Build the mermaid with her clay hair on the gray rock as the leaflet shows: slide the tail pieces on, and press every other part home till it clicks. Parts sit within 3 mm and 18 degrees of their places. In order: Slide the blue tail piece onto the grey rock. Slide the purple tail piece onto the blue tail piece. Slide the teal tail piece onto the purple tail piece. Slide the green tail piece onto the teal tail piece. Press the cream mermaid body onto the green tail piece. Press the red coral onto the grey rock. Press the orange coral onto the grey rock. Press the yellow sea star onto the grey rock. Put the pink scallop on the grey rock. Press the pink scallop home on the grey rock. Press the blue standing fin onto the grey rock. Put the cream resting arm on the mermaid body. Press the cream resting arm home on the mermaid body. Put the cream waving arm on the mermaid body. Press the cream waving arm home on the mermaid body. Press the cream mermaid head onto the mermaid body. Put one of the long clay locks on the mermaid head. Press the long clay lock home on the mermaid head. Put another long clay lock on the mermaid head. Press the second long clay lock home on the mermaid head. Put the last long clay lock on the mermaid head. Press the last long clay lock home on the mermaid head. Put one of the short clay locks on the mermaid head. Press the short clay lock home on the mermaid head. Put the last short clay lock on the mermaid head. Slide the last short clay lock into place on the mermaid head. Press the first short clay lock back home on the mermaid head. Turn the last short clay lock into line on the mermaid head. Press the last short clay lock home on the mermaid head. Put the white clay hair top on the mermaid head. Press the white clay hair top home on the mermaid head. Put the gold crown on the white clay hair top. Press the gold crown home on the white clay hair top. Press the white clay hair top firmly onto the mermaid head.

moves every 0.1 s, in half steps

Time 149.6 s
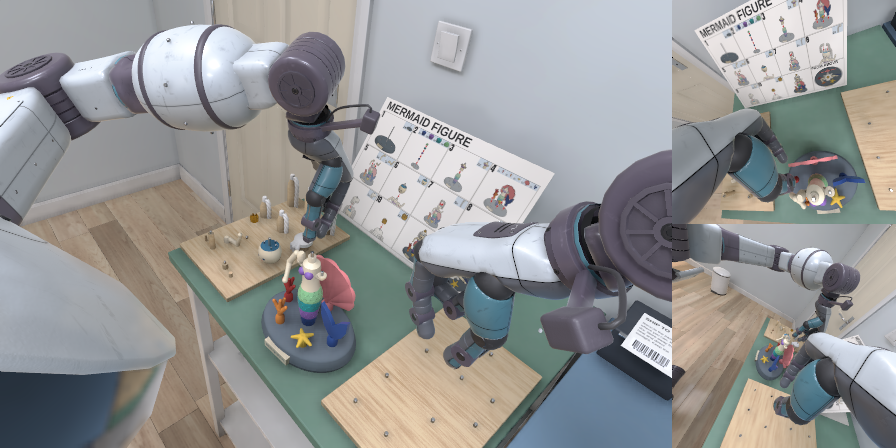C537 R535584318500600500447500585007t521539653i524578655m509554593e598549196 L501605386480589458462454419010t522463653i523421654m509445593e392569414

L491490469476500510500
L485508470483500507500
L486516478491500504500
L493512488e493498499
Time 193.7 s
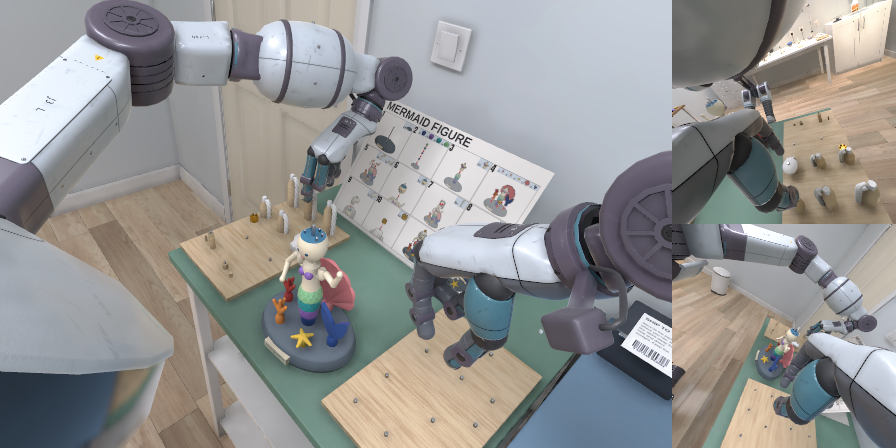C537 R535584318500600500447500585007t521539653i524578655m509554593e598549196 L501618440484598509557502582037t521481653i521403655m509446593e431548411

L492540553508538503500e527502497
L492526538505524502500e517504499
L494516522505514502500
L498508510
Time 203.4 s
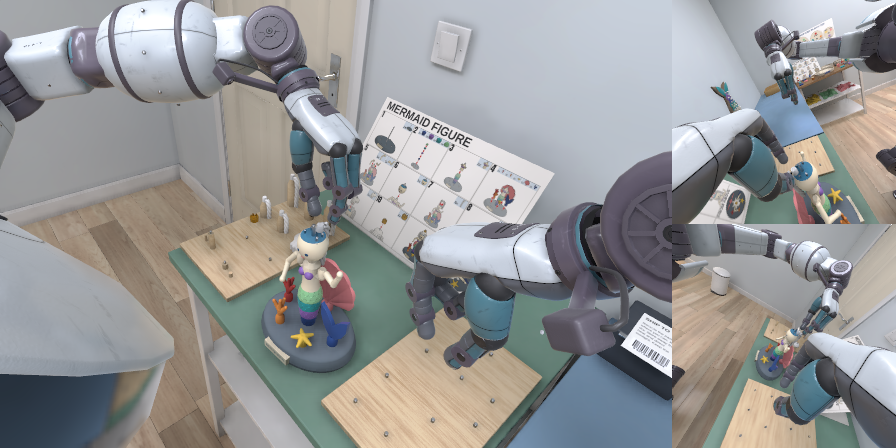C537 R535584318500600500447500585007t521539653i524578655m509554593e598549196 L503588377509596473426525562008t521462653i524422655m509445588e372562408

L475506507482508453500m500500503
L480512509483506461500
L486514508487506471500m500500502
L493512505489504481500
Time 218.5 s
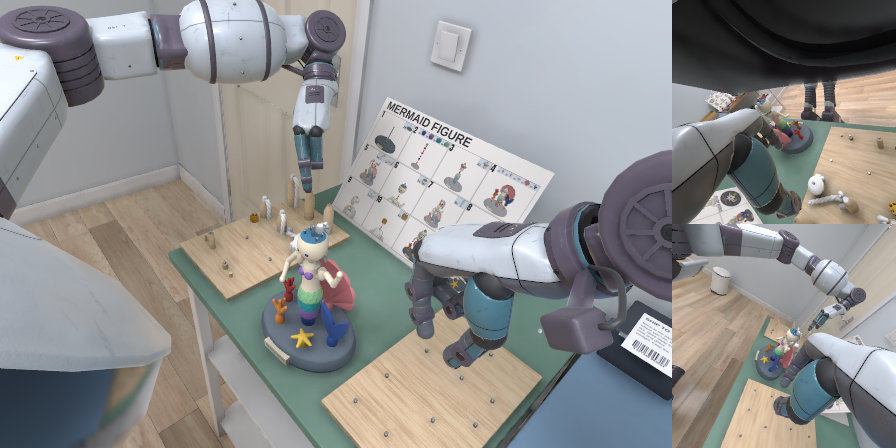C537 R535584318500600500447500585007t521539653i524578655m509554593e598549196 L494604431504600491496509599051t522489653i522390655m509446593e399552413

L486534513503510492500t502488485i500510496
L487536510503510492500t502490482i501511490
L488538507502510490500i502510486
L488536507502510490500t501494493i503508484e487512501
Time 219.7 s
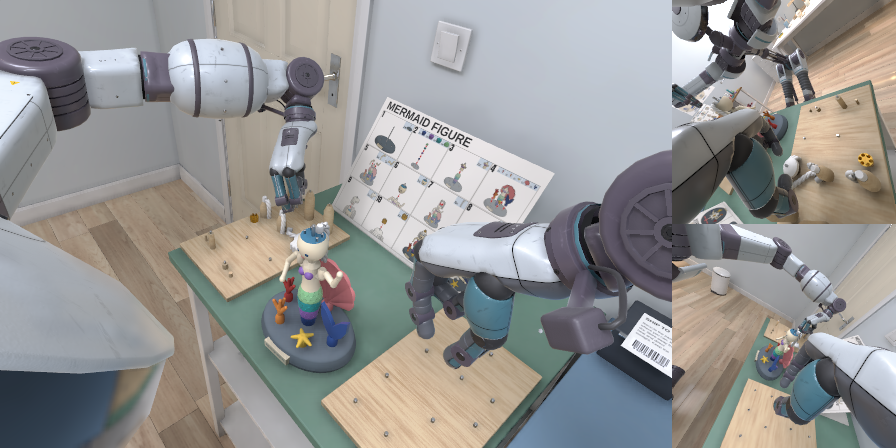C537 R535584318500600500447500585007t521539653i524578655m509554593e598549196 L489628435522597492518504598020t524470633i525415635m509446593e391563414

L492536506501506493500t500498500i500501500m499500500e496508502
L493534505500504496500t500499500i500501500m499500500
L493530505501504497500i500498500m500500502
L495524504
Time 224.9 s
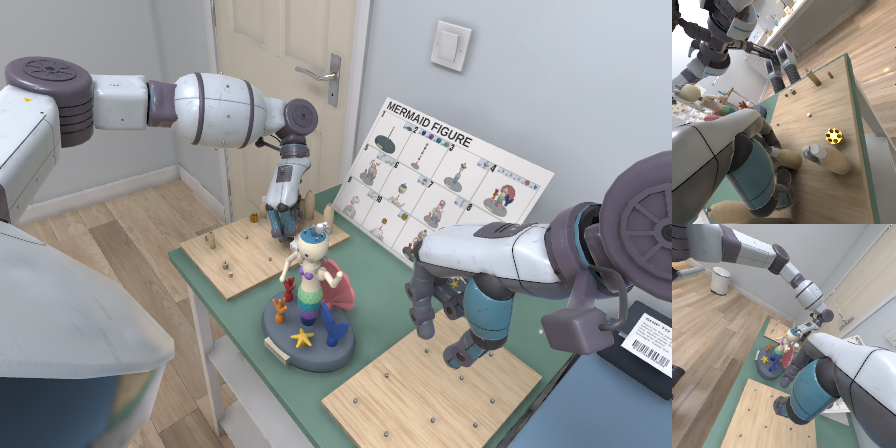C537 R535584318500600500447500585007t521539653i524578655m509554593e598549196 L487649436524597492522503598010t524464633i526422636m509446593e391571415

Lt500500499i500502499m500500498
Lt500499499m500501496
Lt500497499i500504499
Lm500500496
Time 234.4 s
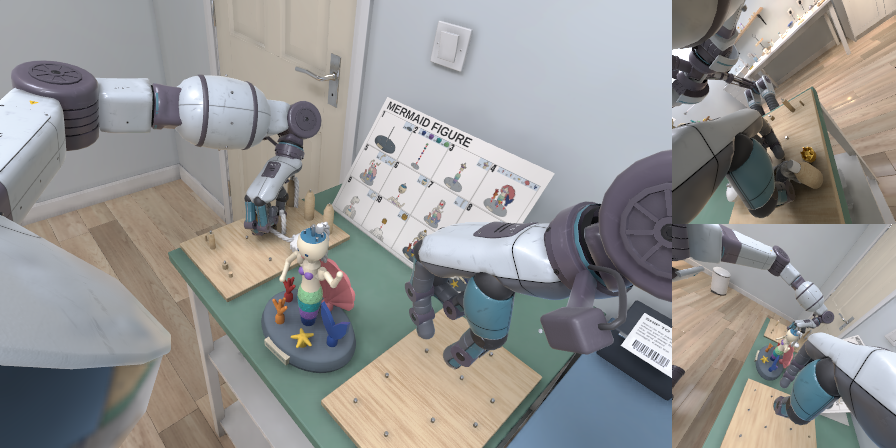C537 R535584318500600500447500585007t521539653i524578655m509554593e598549196 L474649438510599486546508588006t524460633i527423636m509445593e393572415

L501508502
L500500500
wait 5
Lt500499500
L501500502t500495500i500504500
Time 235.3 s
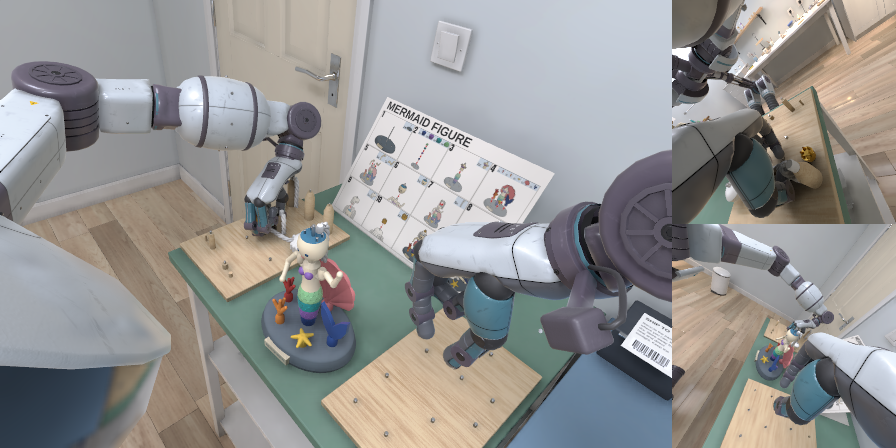C537 R535584318500600500447500585007t521539653i524578655m509554593e598549196 L474649438510599486546508588006t524460633i527423636m509445593e393572415

Lt500494500i500505500
Li501505500
Li501505500
Lt500498500i501505500
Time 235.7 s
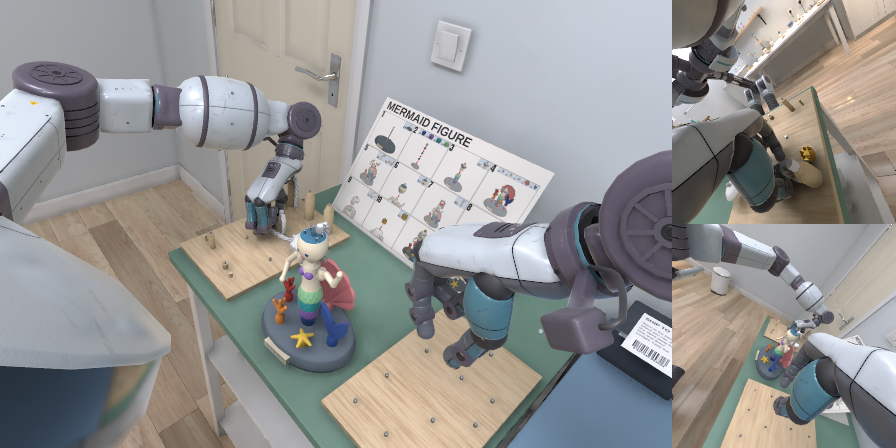C537 R535584318500600500447500585007t521539653i524578655m509554593e598549196 L474649438510599486546508588000t524455633i527428636m509445593e393572415

L500502500t500501500i500501500
Lt500500499i500502498m500500499
Lt500498498i500503497m500501496
Li500503498
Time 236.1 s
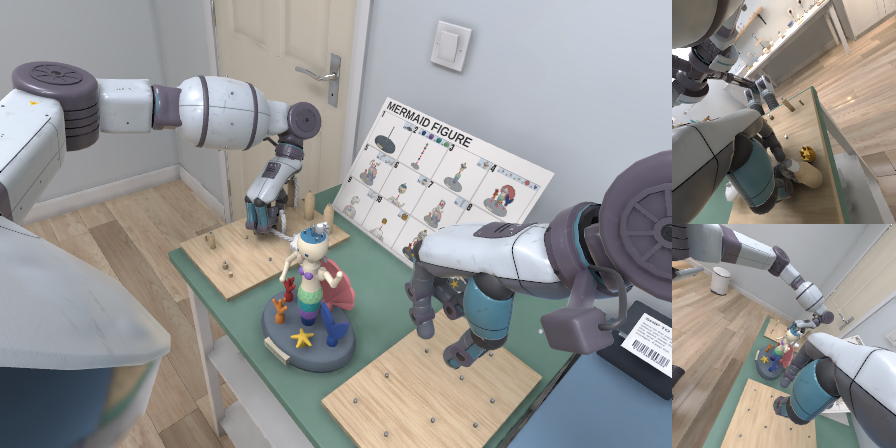C537 R535584318500600500447500585007t521539653i524578655m509554593e598549196 L474649438510599486546508588000t524455633i527430635m509445592e393572415

Lt500497499m500500496
L500502500m500500496
Lm500500496
Lm500500496
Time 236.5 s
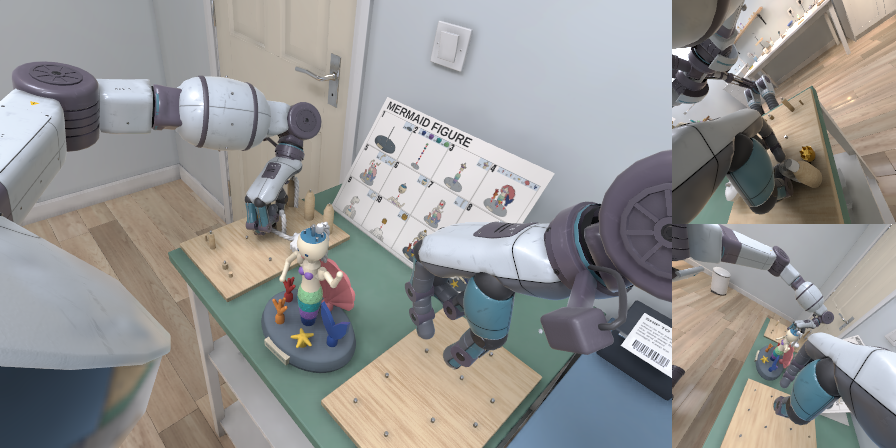C537 R535584318500600500447500585007t521539653i524578655m509554593e598549196 L474649438510599486546508588000t525454632i527430635m509446586e393573415

L500504500
Lm500500496
hold
L500502500
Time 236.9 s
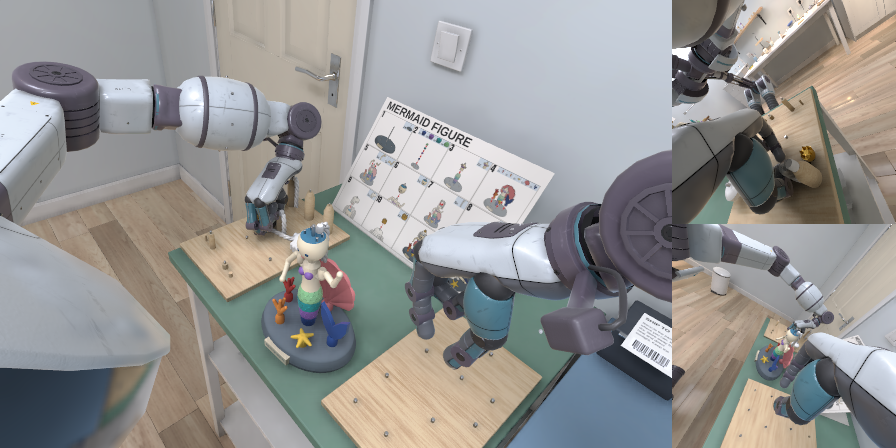C537 R535584318500600500447500585007t521539653i524578655m509554593e598549196 L474649438510599487546508588000t525454632i527430635m509446581e393573415

hold
hold
L498498501500502500500
L497494499500506500500
L497486499500506500500
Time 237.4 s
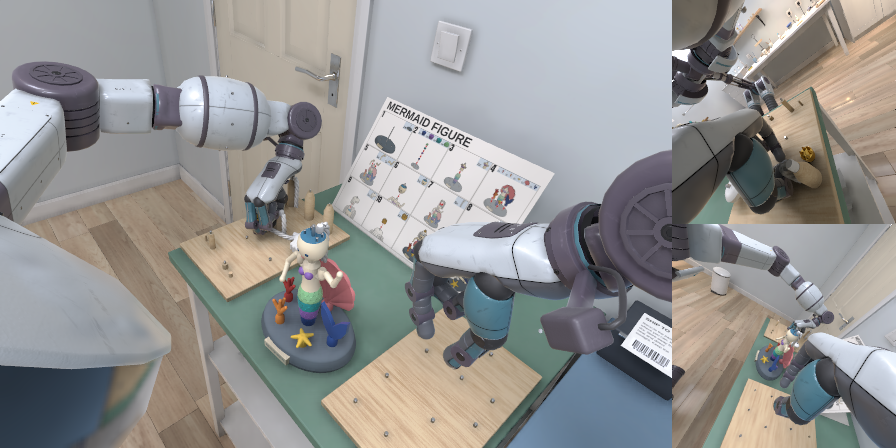C537 R535584318500600500447500585007t521539653i524578655m509554593e598549196 L474649438509599486548508587000t524454632i527429635m509446581e393572415

L497480499500504500500
L497476497500504500500
L498476494500504500500
L498478494
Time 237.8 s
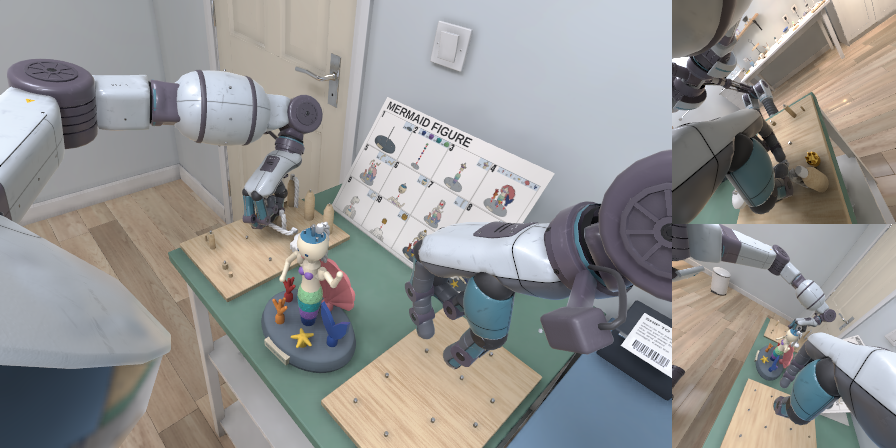C537 R535584318500600500447500585007t521539653i524578655m509554593e598549196 L473644437509599486551507586000t524454632i527429635m509446581e392571415

L492482492500498500500
L488490488500490500500
L485494480498484501500
L482500477498480501500e458496490
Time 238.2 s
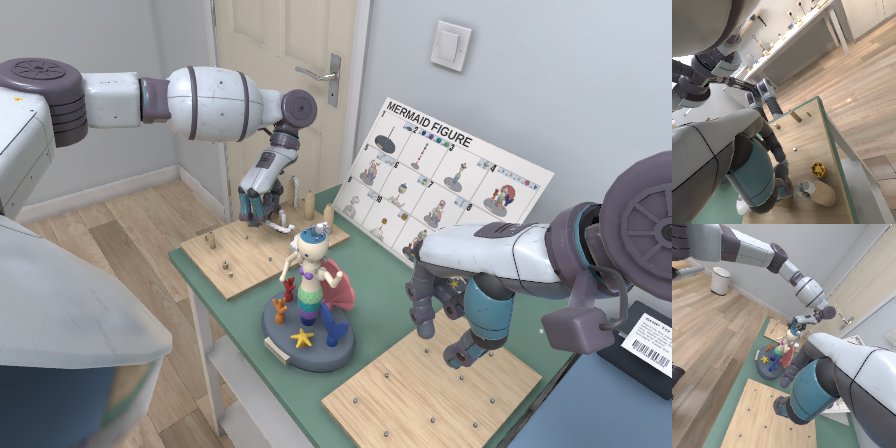C537 R535584318500600500447500585007t521539653i524578655m509554593e598549196 L471642435510599487545507589000t524454632i527429635m509446581e387571414

L480504474500474500500
L480506469499468498500
L481508467497464499500
L484510468497462499500
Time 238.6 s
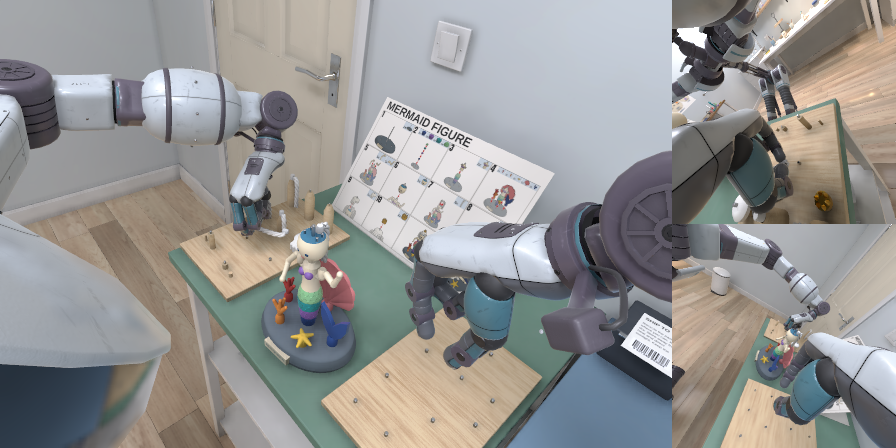C537 R535584318500600500447500585007t521539653i524578655m509554593e598549196 L467643429512599489525507596000t524454632i527429635m509446581e376572411

L488510468499462498500
L491508469499460498500
L494506472497460499500
L496506476497462499500
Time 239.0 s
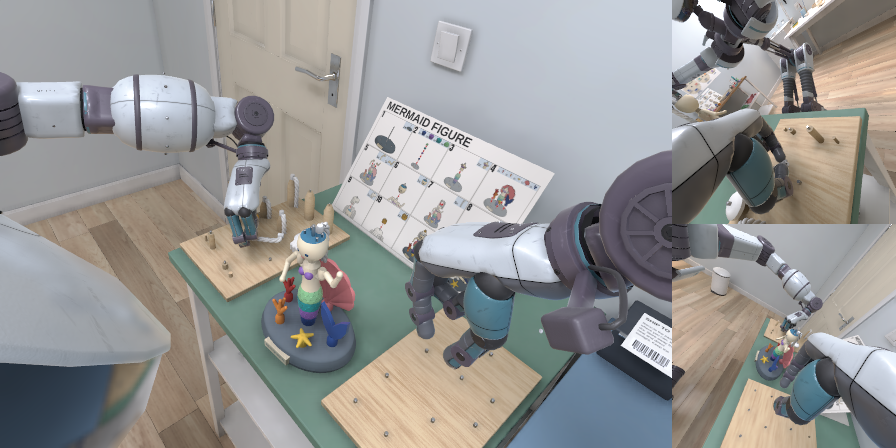C537 R535584318500600500447500585007t521539653i524578655m509554593e598549196 L466645422514599493497507600000t524454632i527429635m509446581e364574407

L497506477499462498500
L498504481499460498500
L499504483499460498500
L501504487499462498500
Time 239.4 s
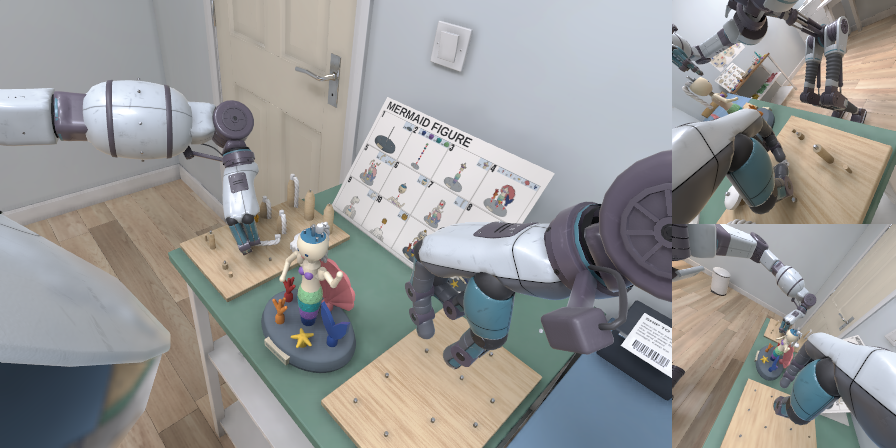C537 R535584318500600500447500585007t521539653i524578655m509554593e598549196 L465646418516599497470507595000t524454632i527429635m509446581e354576402

L501502487499462498500
L500502489499462498500
L499502492499464498500
L499500494499468498500
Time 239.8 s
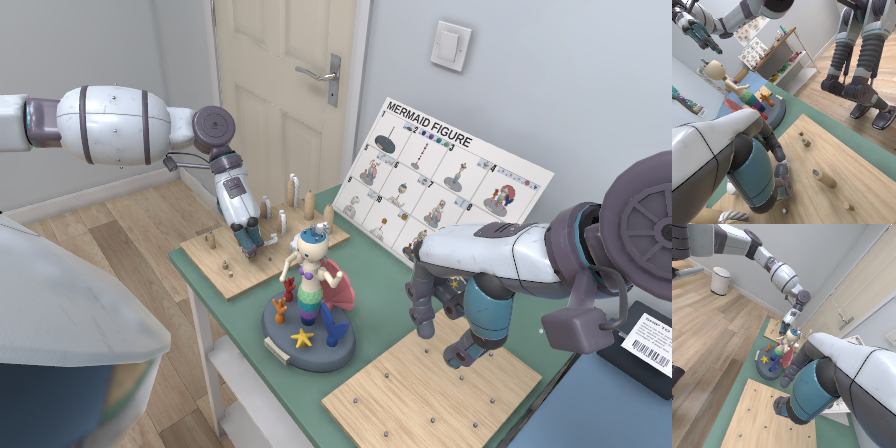C537 R535584318500600500447500585007t521539653i524578655m509554593e598549196 L466646416516599502446507584000t524454632i527429635m509446581e346577397

L502500495500474500500
L501500497502482499500
L500500500501490497500
hold
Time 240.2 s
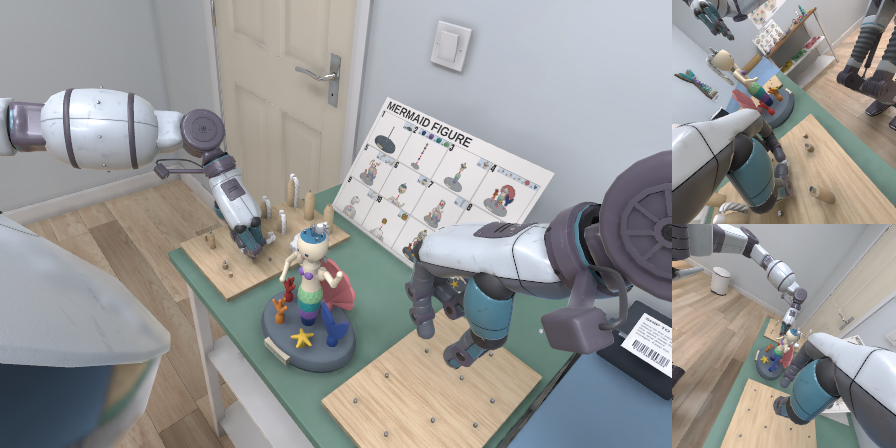C537 R535584318500600500447500585007t521539653i524578655m509554593e598549196 L466646416516599504435507575000t524454632i527429635m509446581e342578394

hold
L500500500500500500500
hold
hold
L500494500
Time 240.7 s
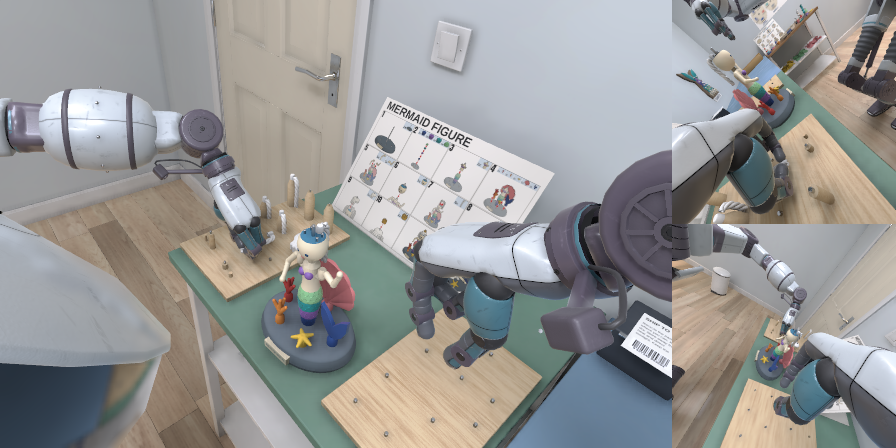C537 R535584318500600500447500585007t521539653i524578655m509554593e598549196 L466646416516599504434508575000t524454632i527429635m509446581e342578394

L499486498503500497500
L501476497508498492500
L500470496512498486500
L501464493515498480500
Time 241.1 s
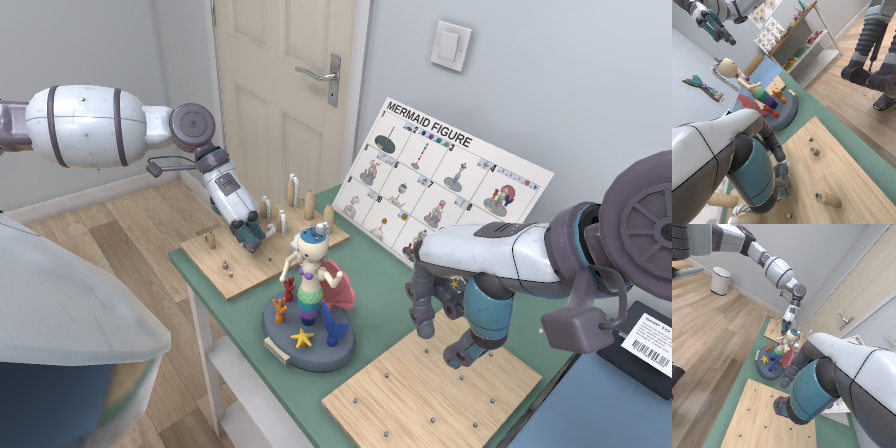C537 R535584318500600500447500585007t521539653i524578655m509554593e598549196 L466641415523597510434508575000t524454632i527429635m509446581e338578391

L499462494520496476500
Re500498500 L499462494521496473500e451518456
L498466494521496473500
L498466496524498470500
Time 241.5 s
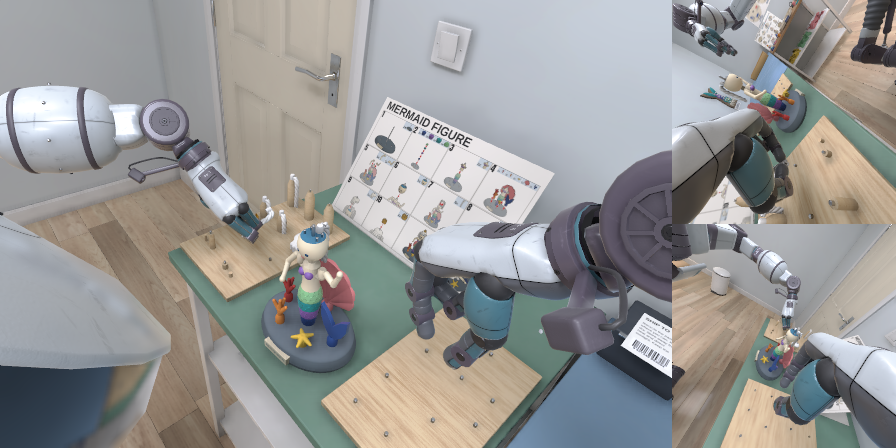C537 R535584318500600500447500585007t521539653i524578655m509554593e598549196 L467633415539588525433508574000t524454632i527429635m509446581e329581383

L498470494524496470500
L498472494523496473500
L498474494521496473500
L497474497523498473500
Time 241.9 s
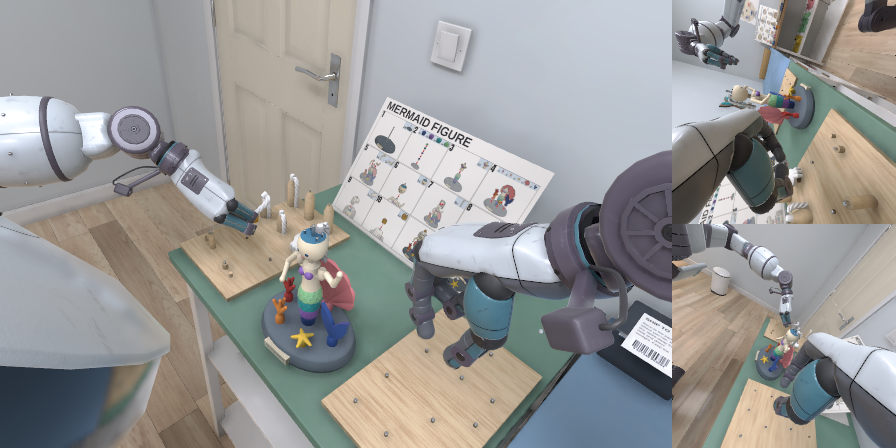C537 R535584318500600500447500585007t521539653i524578655m509554593e598549196 L467626414555574540433509574000t524454632i527429635m509446581e320584373

L497476497523496473500
L499476498524496474500e470530456
L499476498524496474500
L501474497523498473500
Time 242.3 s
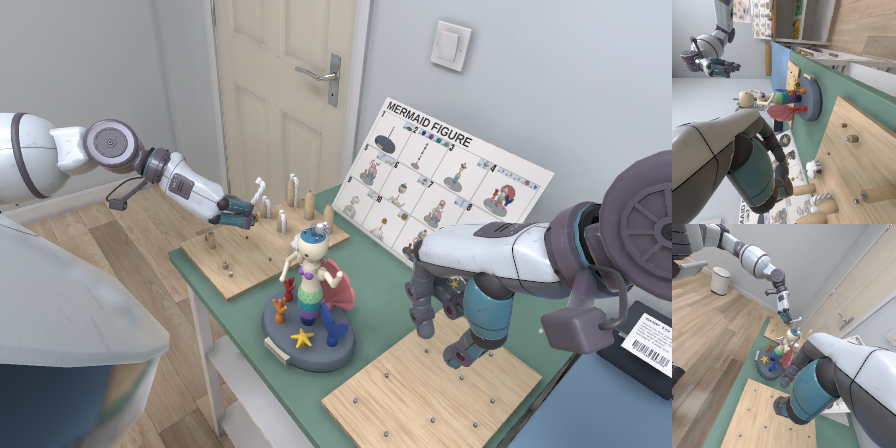C537 R535584318500600500447500585007t521539653i524578655m509554593e598548196 L468620415565555553433509573000t524454632i527429635m509446581e314590364

L501476497523498473500
L502474499526496474500
L503474501526496474500
L502472499524496474500e493552468
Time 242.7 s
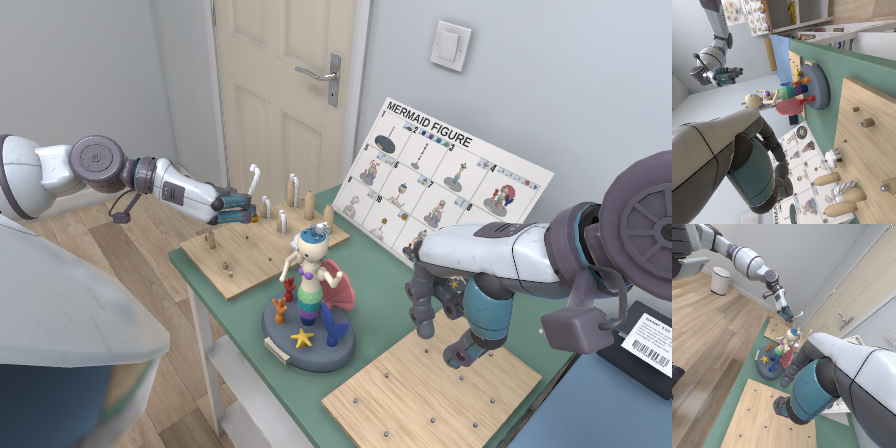C537 R535584318500600500447500585007t521539653i524578655m509554593e598548196 L469614415572531562433509574000t524454632i527429635m509446581e311598357

L501472502524496474500e495560467
L501470502524498474500e503568471
L503468501523498477500e508578473
L503470501518498481500e513572479
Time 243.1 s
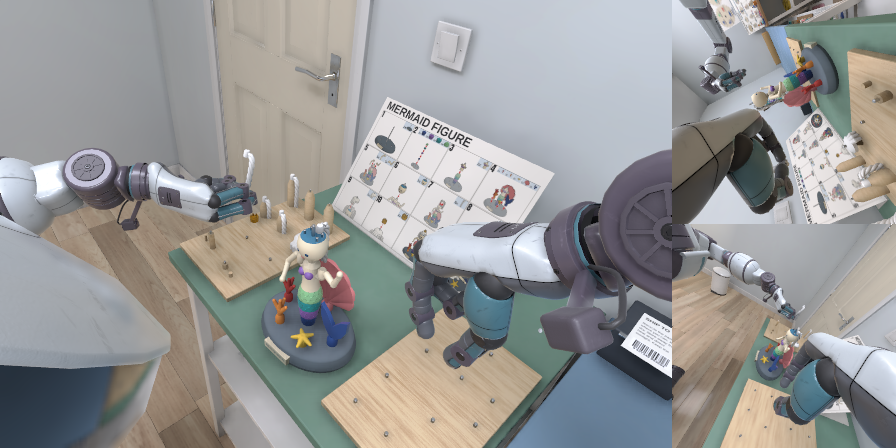C537 R535584318500600500447500585007t521539653i524578655m509554593e598548196 L469606415574509567433509573000t524454632i527429635m509446581e311611351

L503474501515498485500
L503482501509498490500
L501490502504500494500
L500494500503500497500
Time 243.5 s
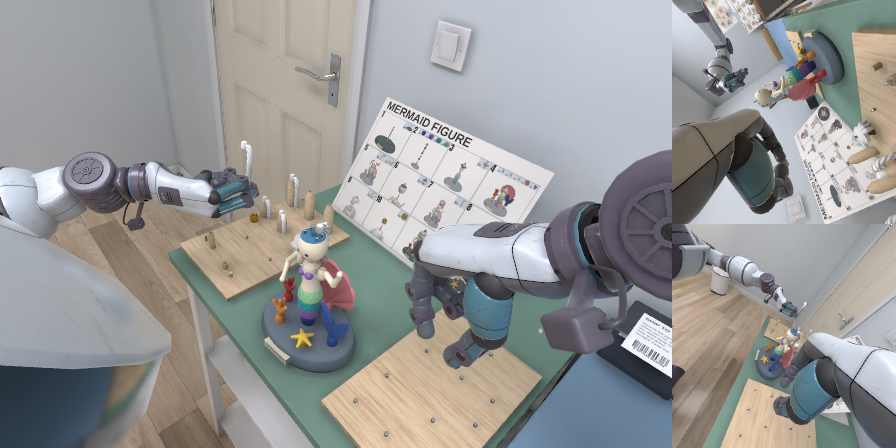C537 R535584318500600500447500585007t521539653i524578655m509554593e598548196 L470602416574500567433509573000t524454632i527429635m509446581e313620349

hold
hold
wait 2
R495496509t500497500i499503500
R486490519
